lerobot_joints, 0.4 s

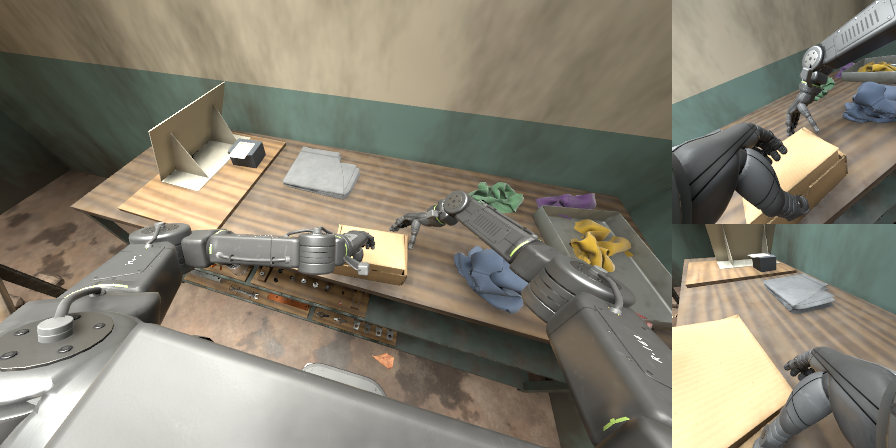R joints 61 22 -80 48 108 -56 -13, 571 -84 883, -50 29 -81, 76 59 -26, 81, tips 11 -9 103, 18 89 104, 3 89 105, -10 90 102, -24 88 86. L joints 46 41 -77 131 16 -69 87, 413 13 985, 3 -38 -93, -99 13 -8, 55, tips 12 -6 104, 17 -73 105, 3 -72 105, -11 -73 102, -23 -75 92. Torso joints 826. Base. Head 15 53. Camera 127 19 1488, 58 15 -80, 25 -97 0
{"right_j1.pos": 61.5, "right_j2.pos": 22.4, "right_j3.pos": -80.5, "right_j4.pos": 48.1, "right_j5.pos": 108.3, "right_j6.pos": -55.9, "right_j7.pos": -13.3, "right_grip.pos": 100, "right_thumb_x.pos": 11.3, "right_thumb_y.pos": -8.8, "right_thumb_z.pos": 103.5, "right_index_x.pos": 17.8, "right_index_y.pos": 89.0, "right_index_z.pos": 104.3, "right_middle_x.pos": 3.4, "right_middle_y.pos": 89.4, "right_middle_z.pos": 105.2, "right_ring_x.pos": -10.2, "right_ring_y.pos": 89.9, "right_ring_z.pos": 101.8, "right_little_x.pos": -23.9, "right_little_y.pos": 88.2, "right_little_z.pos": 85.6, "left_j1.pos": 45.8, "left_j2.pos": 41.0, "left_j3.pos": -76.9, "left_j4.pos": 130.7, "left_j5.pos": 16.3, "left_j6.pos": -69.1, "left_j7.pos": 87.1, "left_grip.pos": 68, "left_thumb_x.pos": 12.3, "left_thumb_y.pos": -5.6, "left_thumb_z.pos": 104.5, "left_index_x.pos": 17.2, "left_index_y.pos": -73.4, "left_index_z.pos": 105.0, "left_middle_x.pos": 2.9, "left_middle_y.pos": -72.4, "left_middle_z.pos": 105.1, "left_ring_x.pos": -10.9, "left_ring_y.pos": -73.3, "left_ring_z.pos": 102.1, "left_little_x.pos": -23.2, "left_little_y.pos": -75.3, "left_little_z.pos": 91.6, "t1.pos": 825.8, "forward.pos": 0.0, "left.pos": 0.0, "turn_left.pos": 0.0, "pan.pos": 14.5, "tilt.pos": 52.6}

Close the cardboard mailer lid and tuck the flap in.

{"right_j1.pos": 59.6, "right_j2.pos": 20.5, "right_j3.pos": -80.2, "right_j4.pos": 45.2, "right_j5.pos": 108.4, "right_j6.pos": -54.8, "right_j7.pos": -15.4, "right_grip.pos": 100, "right_thumb_x.pos": 12.7, "right_thumb_y.pos": -10.3, "right_thumb_z.pos": 103.5, "right_index_x.pos": 17.8, "right_index_y.pos": 89.2, "right_index_z.pos": 104.4, "right_middle_x.pos": 3.4, "right_middle_y.pos": 89.2, "right_middle_z.pos": 105.0, "right_ring_x.pos": -10.2, "right_ring_y.pos": 90.0, "right_ring_z.pos": 101.8, "right_little_x.pos": -23.9, "right_little_y.pos": 88.3, "right_little_z.pos": 85.6, "left_j1.pos": 46.7, "left_j2.pos": 41.5, "left_j3.pos": -76.8, "left_j4.pos": 131.7, "left_j5.pos": 17.9, "left_j6.pos": -69.0, "left_j7.pos": 86.4, "left_grip.pos": 67, "left_thumb_x.pos": 12.4, "left_thumb_y.pos": -5.2, "left_thumb_z.pos": 104.4, "left_index_x.pos": 17.2, "left_index_y.pos": -73.2, "left_index_z.pos": 105.0, "left_middle_x.pos": 3.0, "left_middle_y.pos": -72.2, "left_middle_z.pos": 105.0, "left_ring_x.pos": -10.8, "left_ring_y.pos": -72.5, "left_ring_z.pos": 102.5, "left_little_x.pos": -23.2, "left_little_y.pos": -75.3, "left_little_z.pos": 91.6, "t1.pos": 825.3, "forward.pos": 0.1, "left.pos": -0.1, "turn_left.pos": 0.0, "pan.pos": 14.5, "tilt.pos": 52.6}
